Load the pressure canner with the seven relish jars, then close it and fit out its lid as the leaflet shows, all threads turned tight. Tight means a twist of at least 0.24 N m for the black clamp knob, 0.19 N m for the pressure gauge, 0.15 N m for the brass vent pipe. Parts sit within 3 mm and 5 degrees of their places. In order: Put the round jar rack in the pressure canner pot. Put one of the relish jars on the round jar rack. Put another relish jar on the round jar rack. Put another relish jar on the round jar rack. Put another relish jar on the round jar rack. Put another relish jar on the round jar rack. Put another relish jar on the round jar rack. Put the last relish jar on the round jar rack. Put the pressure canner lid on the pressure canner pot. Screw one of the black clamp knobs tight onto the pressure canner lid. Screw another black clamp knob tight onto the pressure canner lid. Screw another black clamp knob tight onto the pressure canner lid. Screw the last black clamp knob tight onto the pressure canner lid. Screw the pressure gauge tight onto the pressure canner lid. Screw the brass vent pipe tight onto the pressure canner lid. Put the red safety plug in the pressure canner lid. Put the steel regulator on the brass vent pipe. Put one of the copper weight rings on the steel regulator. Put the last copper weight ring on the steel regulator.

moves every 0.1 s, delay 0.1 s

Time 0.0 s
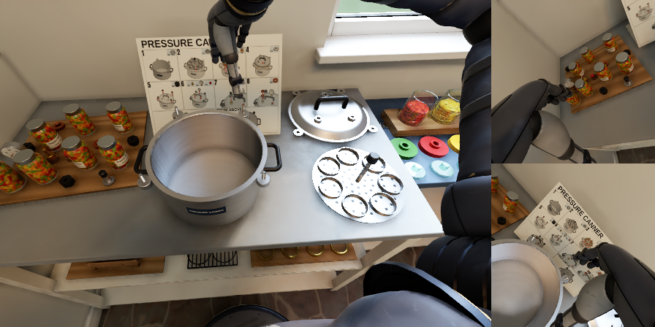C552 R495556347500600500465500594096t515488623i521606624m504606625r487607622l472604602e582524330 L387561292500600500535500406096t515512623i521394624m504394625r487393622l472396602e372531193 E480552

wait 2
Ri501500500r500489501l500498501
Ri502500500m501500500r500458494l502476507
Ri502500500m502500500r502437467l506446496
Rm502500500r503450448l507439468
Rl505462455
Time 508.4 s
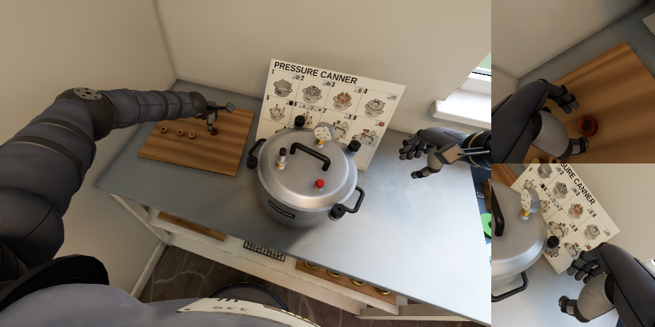C557 R598611325500600500492500600034t516522624i521571625m504572625r487572621l472574609e617606237 L470667407500600500496500400045t514484625i523423626m506423625r490460566l479461559e432574326 E512557

hold
hold
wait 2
Le498504498
Le496510495
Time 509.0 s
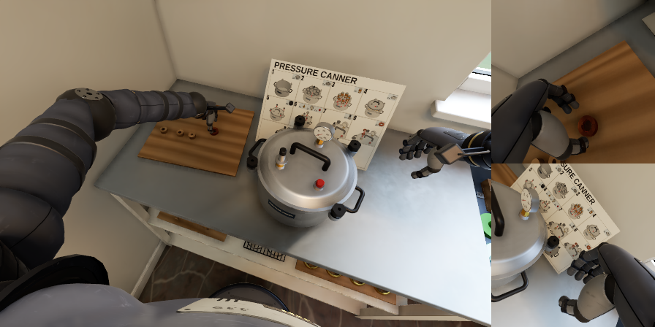C557 R598611325500600500492500600034t516522624i521571625m504572625r487572621l472574609e617606237 L470667407500600500495500400045t514484625i523423626m506423625r490460566l479461559e432574326 E512557

Le494514493
Le494516492
Le496516492
Le497516492
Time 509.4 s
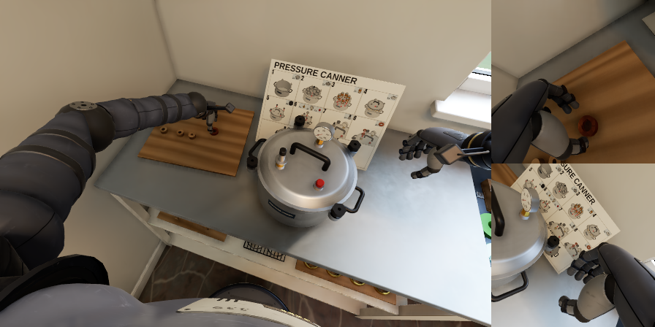C557 R598611325500600500492500600034t516522624i521571625m504572625r487572621l472574609e617606237 L470667407500600500495500400045t514484625i523423626m506423625r490460566l479461559e429581323 E512557

Le498516492
Le499516492
Le501516491
Le502516491
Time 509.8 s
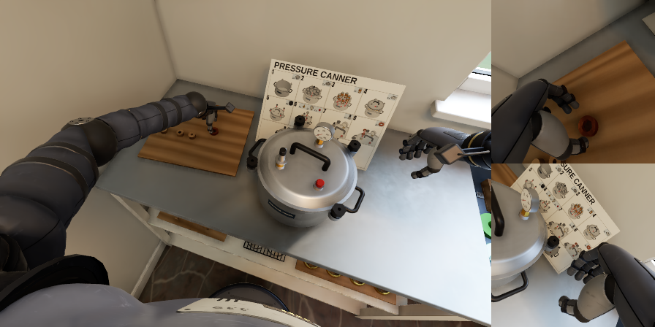C557 R598611325500600500492500600034t516522624i521571625m504572625r487572621l472574609e617606237 L470667407500600500495500400045t514484625i523423626m506423625r490460566l479461559e429586320 E512557

Le503516491
Le504516491
Le505515491
hold
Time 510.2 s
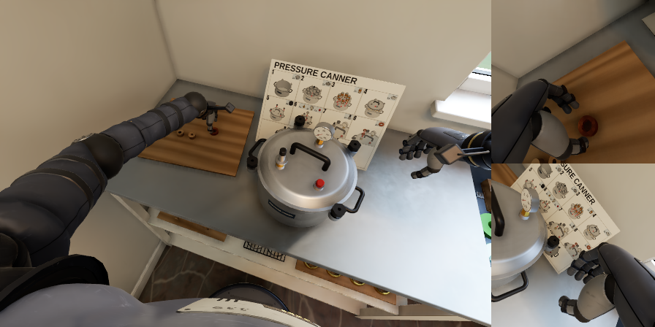C557 R598611325500600500492500600034t516522624i521571625m504572625r487572621l472574609e617606237 L470667407500600500495500400045t514484625i523423626m506423625r490460566l479461559e430593316 E512557

hold
hold
L501507501
L502515501
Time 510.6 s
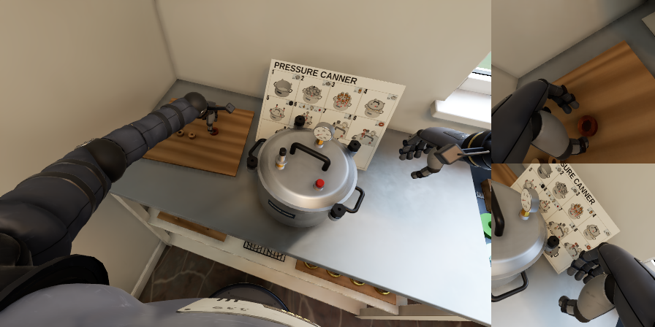C557 R598611325500600500492500600034t516522624i521571625m504572625r487572621l472574609e617606237 L470667407500600500495500400045t514484625i523423626m506423625r490460566l479461559e431595315 E512557

L502518500
L501516500
L500510500
hold
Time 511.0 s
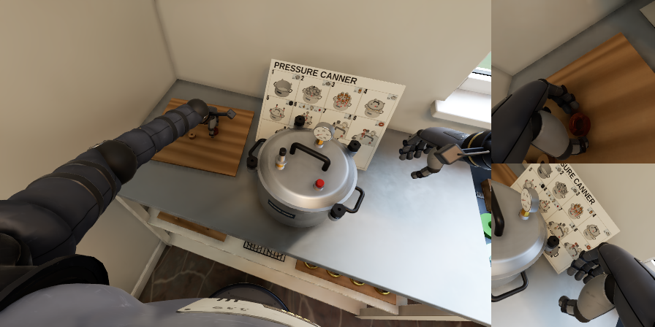C557 R598611325500600500492500600034t516522624i521571625m504572625r487572621l472574609e617606237 L471674407500600500495500400045t514484625i523423626m506423625r490460566l479461559e436597315 E512557

hold
hold
Li500499500
hold
L499501499i501499499
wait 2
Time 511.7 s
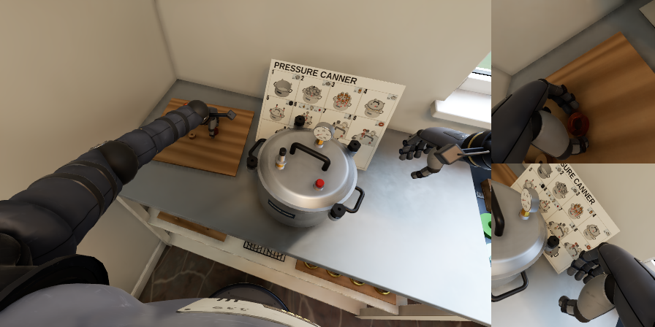C557 R598611325500600500492500600034t516522624i521571625m504572625r487572621l472574609e617606237 L471674407500600500495500400045t515483625i524423625m506423625r490460566l479461559e436597315 E512557

hold
Lt500495500i499504501m500505500
hold
Lt500494500i500504500m500505500
Lt500494500i500506500m500505500
Lt500495500m500505500
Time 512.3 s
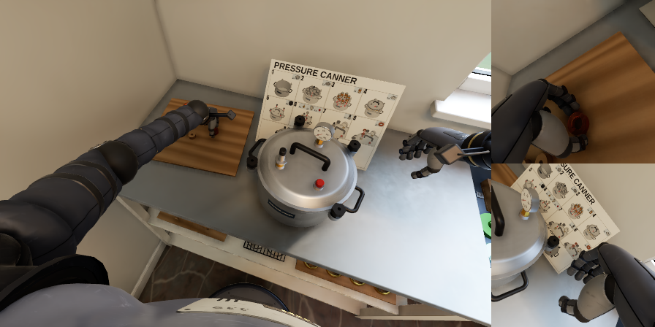C557 R598611325500600500492500600034t516522624i521571625m504572625r487572621l472574609e617606237 L471674407500600500495500400038t515480625i524426625m506428625r490460566l479461559e436597315 E512557

Lt500494499i500505500m500505500
Lt500493499i500506500m500505500
Lt500493499i500506500m500501500
Lt500496499i500502499m500502499
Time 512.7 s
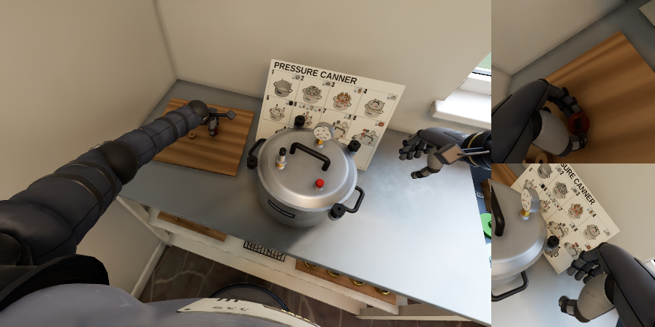C557 R598611325500600500492500600034t516522624i521571625m504572625r487572621l472574609e617606237 L471674407500600500495500400031t515478625i524432626m506432626r490460566l479461559e436597315 E512557

Lt501489497i499504498m500504498r500500498l500500499
Lt502483496i499507498m500508497r500500497l500500497
Lt502481495i499508498m500508497r500500497
L501497499m500508497r500500497l501500497
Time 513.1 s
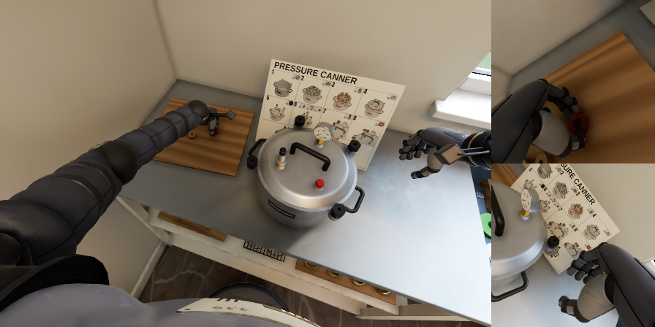C557 R598611325500600500492500600034t516522624i521571625m504572625r487572621l472574609e617606237 L471674407500600500495500400028t515476624i524433625m506433625r490460564l479461557e436597315 E512557

L504489495501501500500r500500497
L508478486501503500500r500500497l501499498
L514468474500505500500i498509498r500500497l500500498
L519460465499507500500
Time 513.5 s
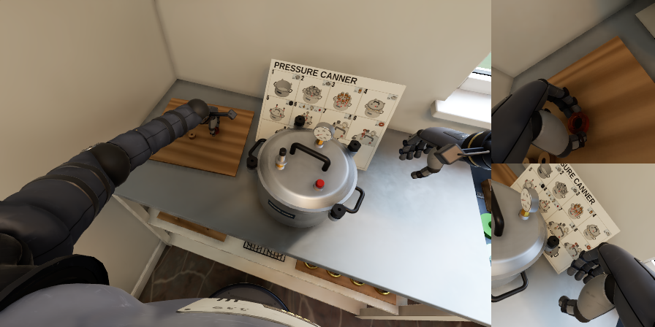C557 R598611325500600500492500600034t516522624i521571625m504572625r487572621l472574609e617606236 L472670404500600501494501400028t515476624i524433625m506433625r490460561l479460555e430597313 E512557

L523455460499508500500t502483496r500499497l500500498
L525454459500509500500
L525454459500509500500
L524454458499509500500r500499499l500499499
